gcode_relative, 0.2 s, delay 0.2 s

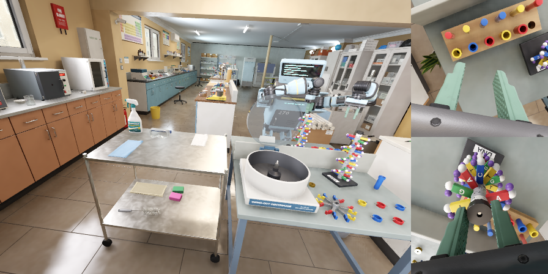R 449 13 330, -1 1 -100, -65 76 1, 29. L 536 249 334, 21 -13 -97, -52 -85 0, 36. Base. Camera 1801 -595 618, -91 -10 -40, -14 99 6

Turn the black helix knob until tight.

T1 G91 G1 X-0.6 Y0.4 Z0.6 A0.2 B-0.1 C-14.1 S0.0
